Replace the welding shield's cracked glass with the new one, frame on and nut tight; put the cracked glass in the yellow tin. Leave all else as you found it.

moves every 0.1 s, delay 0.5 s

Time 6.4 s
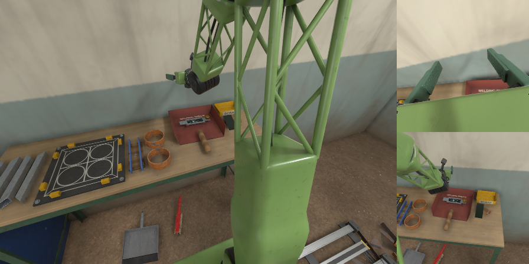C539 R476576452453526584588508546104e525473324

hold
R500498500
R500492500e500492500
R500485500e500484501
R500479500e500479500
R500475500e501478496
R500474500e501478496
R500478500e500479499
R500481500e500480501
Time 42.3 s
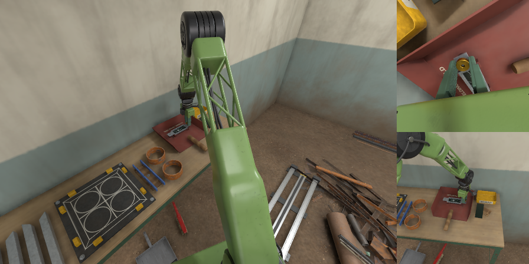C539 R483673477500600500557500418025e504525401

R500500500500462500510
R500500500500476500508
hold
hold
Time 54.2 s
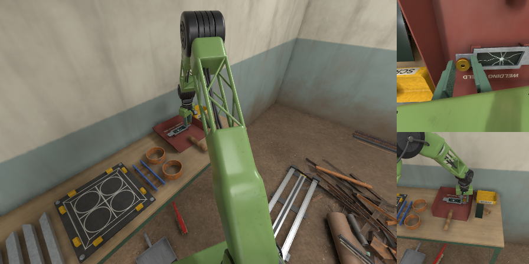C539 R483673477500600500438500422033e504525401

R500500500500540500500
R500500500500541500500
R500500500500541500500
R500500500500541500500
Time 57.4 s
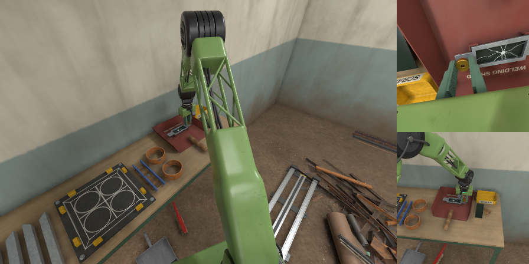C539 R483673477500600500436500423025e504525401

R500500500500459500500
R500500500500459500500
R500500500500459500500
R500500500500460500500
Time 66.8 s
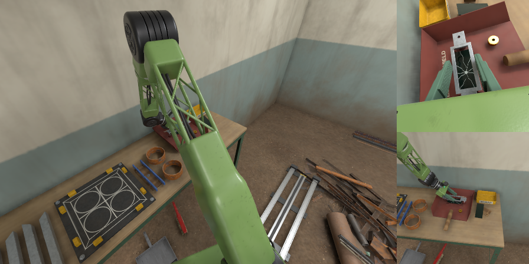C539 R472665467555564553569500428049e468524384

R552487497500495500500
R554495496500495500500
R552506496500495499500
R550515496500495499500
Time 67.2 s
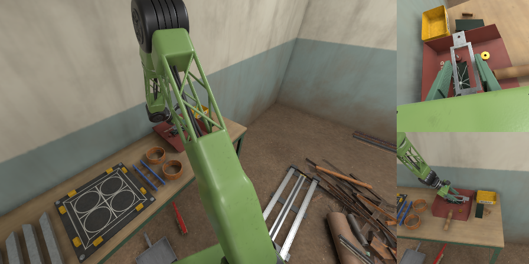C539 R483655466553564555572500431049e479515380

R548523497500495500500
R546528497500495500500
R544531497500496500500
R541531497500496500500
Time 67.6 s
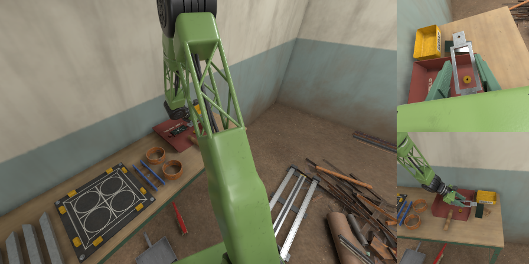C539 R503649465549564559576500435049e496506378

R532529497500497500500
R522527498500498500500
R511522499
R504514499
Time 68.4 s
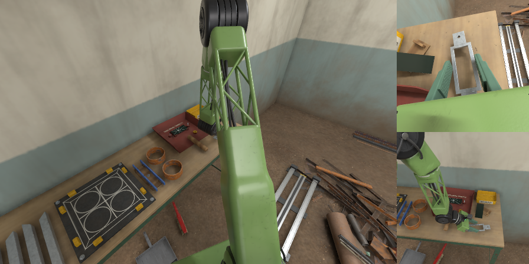C539 R542672462541564565584500446049e519518397

R500500501
hold
hold
hold
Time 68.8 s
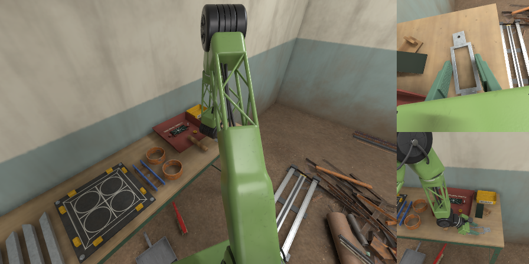C539 R542676462541564565585500447052e520521401

R500488500
R499474500
R495463500499500500500
R488462501498501501500
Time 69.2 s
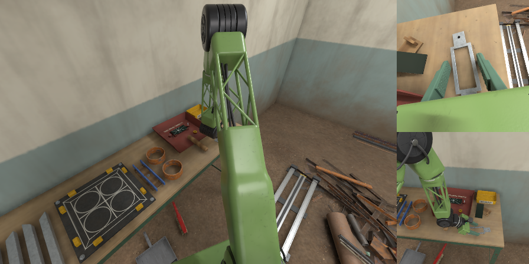C539 R543675462541564565585500447058e520521401

R472472501497503503500
R457486502495504505500
R447499503493505505500
R445503502493505505500
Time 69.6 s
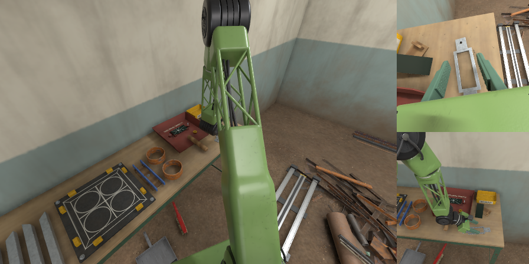C539 R542668462541564565585500447058e520517396

R444507502494505505500
R445507502494506506500
R444507502493506506500
R444507502493505506500
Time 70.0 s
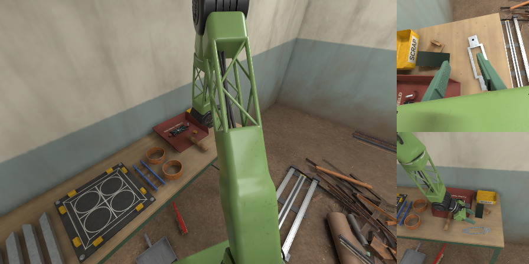C539 R528658463541570559582501443058e514507384

R445507502494505506500
R448506502494505506500
R454506502494505505500
R463504501495504504500
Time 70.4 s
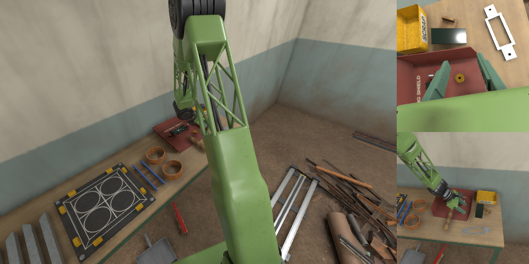C539 R504661464539578548577501436058e500508382

R474503501497502503500
R484502500498501502500
R492501500
hold
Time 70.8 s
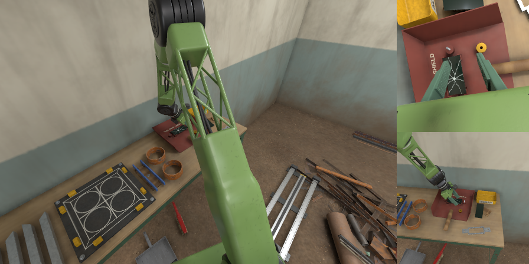C539 R483663464536585539572501431058e487513382

hold
hold
hold
R503507503
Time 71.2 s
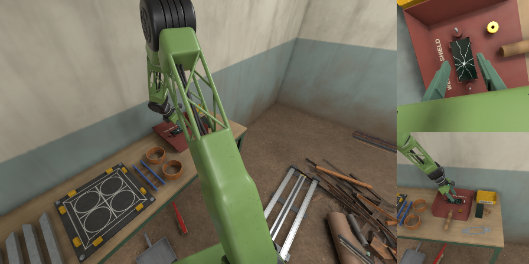C539 R470665464534588532569500428058e481516383

R506514506
R506519506
R505518504
R502514502
R500509501
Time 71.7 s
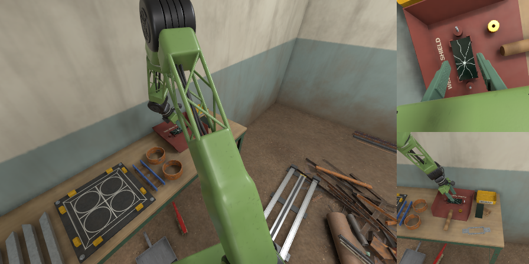C539 R470665465534588532569500428058e481516383

R500504500
R500502500
hold
R500500500500500500489
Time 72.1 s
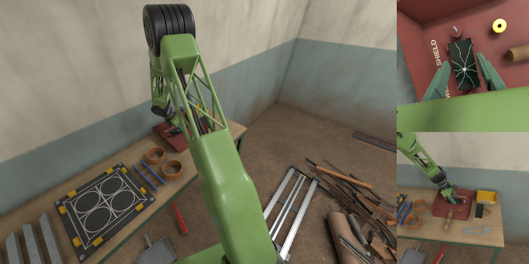C539 R472673467534588532569500428058e481521388

R500500500
hold
hold
hold
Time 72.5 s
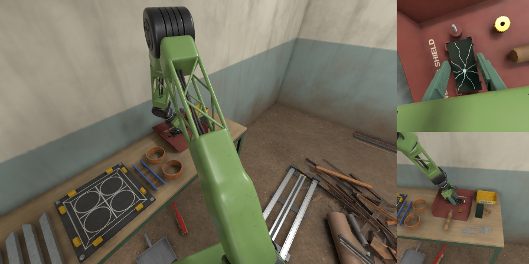C539 R472674467534588532569500428058e480522389

R500500500500500500496
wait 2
R500492500
R500484500
R500483499
R500488500
hold
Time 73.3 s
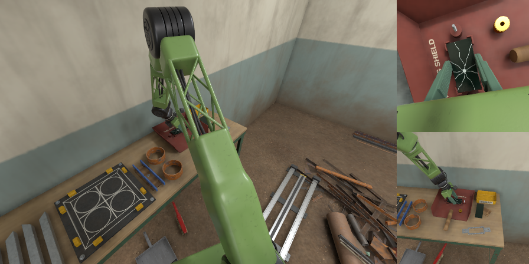C539 R472674467534588532569500428050e480522389

R500498500
hold
hold
R503490506
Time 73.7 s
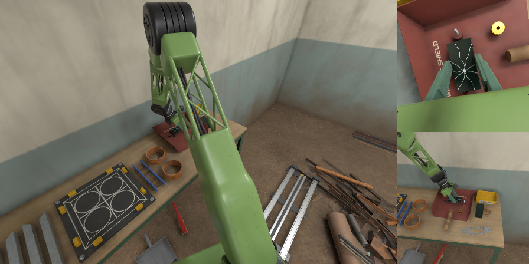C539 R472669467534588532569500428050e481519387

R507482514500499500500
R516482527500498500500
R523489540501497500500
R526493547501497500500
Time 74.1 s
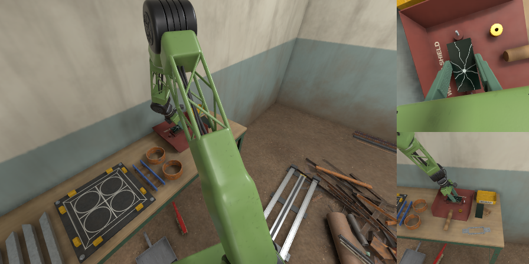C539 R472668467534588532569500428050e482518386

R526494548501496500500
R527497549500496500500
R527500549500496499500
R526502548501497499500
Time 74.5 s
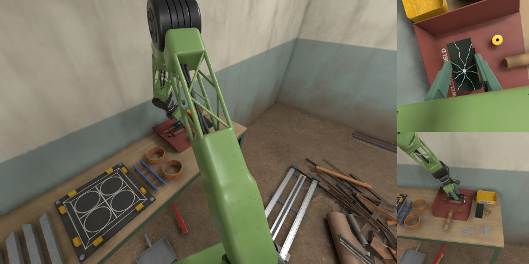C539 R474663471533588533570500429050e486517386

R525504546501497500500
R522504540501497500500
R518504532501497500500
R512503522
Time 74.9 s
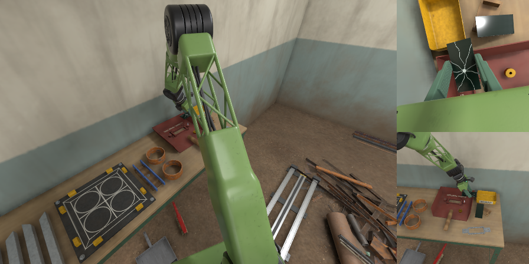C539 R487660494532589534574500433050e495522395

R508502514501499500500
R503501507
hold
hold
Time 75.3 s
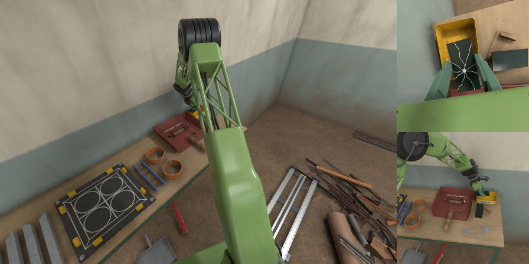C539 R498661514530588536577499436050e502531405

hold
R499510499
R499521499
R499528500
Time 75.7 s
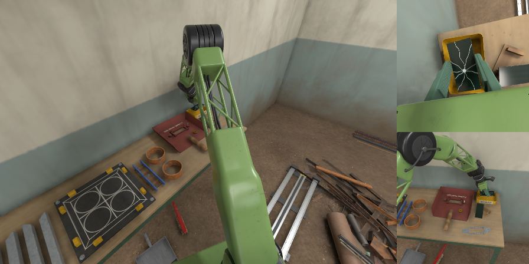C539 R501662521530588537578500438050e505535409

R500526500
R500519500
R500513500
R500506500
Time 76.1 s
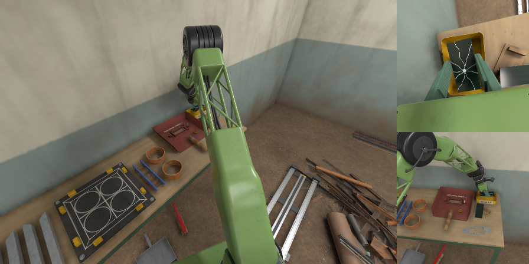C539 R501665521530588537578500438050e504535410

R500502500500499500510
R500500500500499500507
hold
hold
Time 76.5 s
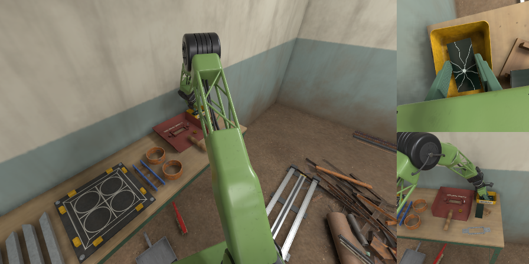C539 R501675521530588537578500438050e503541414

hold
hold
R500488500
R500475500500500500503
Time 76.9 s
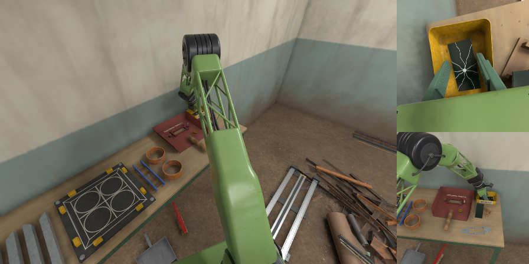C539 R501676521529588538579500438057e503542414

R502465497501496498500
R505467493501490496500
R508478487502481495500
R511492482503474494500
R511501480502471495500
R510501479501471496500
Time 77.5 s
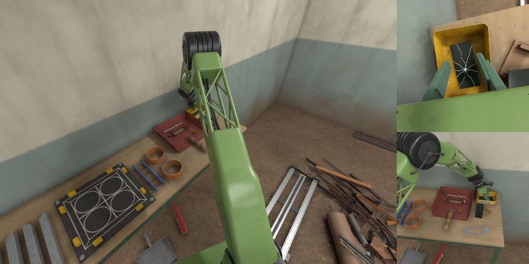C539 R501672520529588538579500438057e504539412

R508502479500473498500
R507502479499475499500
R507502479498475500500
R508502477497474501500
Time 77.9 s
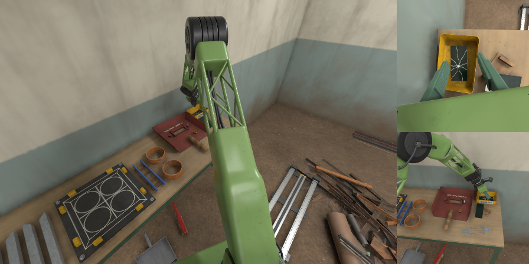C539 R504661515525584548592495461060e508527404

R508504476496474501500
R508504475495474501500
R508504475494474502500
R509503475494475501500
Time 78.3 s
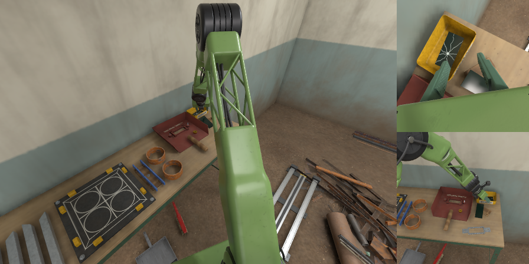C539 R508662506506583555600491501060e517520399

R509503479494480501500
R504502486495486500500
R504502491497491500500
R502501495499495500500
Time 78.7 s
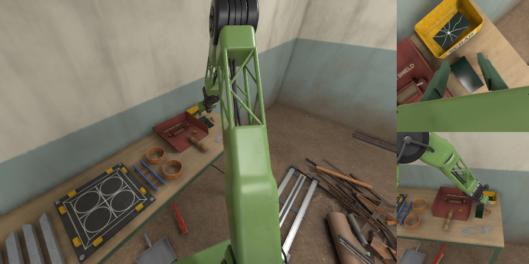C539 R511663497486586549592493539060e527516396

hold
hold
hold
hold
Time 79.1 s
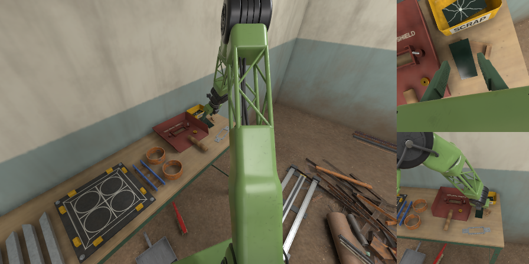C539 R515664488472589535576498565060e534515396

hold
R499500501
hold
R500500501
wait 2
R499502501501500501500
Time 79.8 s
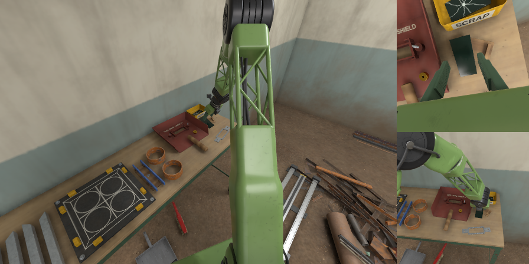C539 R515664486470590533573499569060e535515396

R497504503502500502500
R496506505504500503500
R495507506505500504500
R495508506505500504500
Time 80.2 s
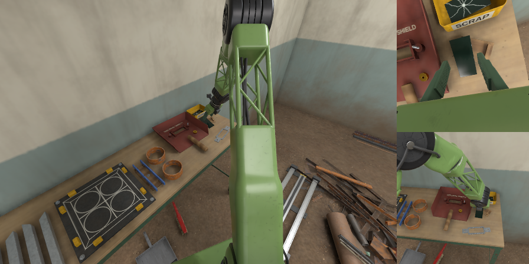C539 R515664487470590533573499569060e535515396

R496509506506501504500
R497510505505501504500
R497511504503500503500
R498511502502500501500
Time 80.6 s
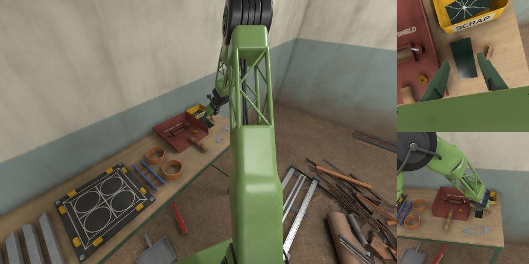C539 R514665488468588536573499569060e536516397

R499508501
R500505500
hold
hold
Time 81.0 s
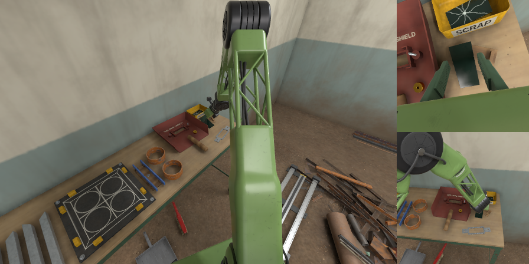C539 R512669490463583543574498568060e536520401

R500499500500500500485
hold
R500500500
hold
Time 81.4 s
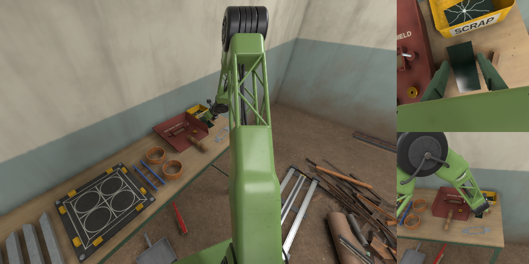C539 R511673491462581544574497568060e536522403

hold
R500500500500500500494
hold
hold
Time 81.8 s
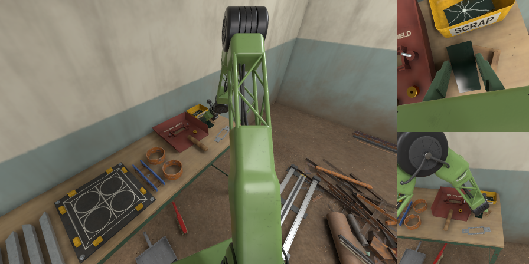C539 R512673491462581544574497568051e536522403

R500493500
R500486500
R500484500
R500489500
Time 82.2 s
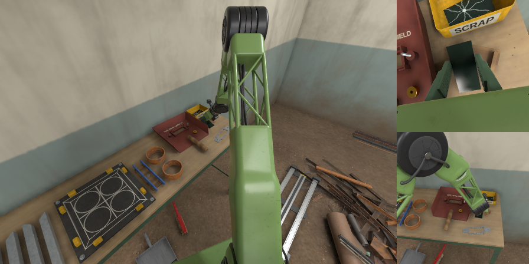C539 R512673491462581544574497568050e536522403

R500495500
R500498500
hold
hold
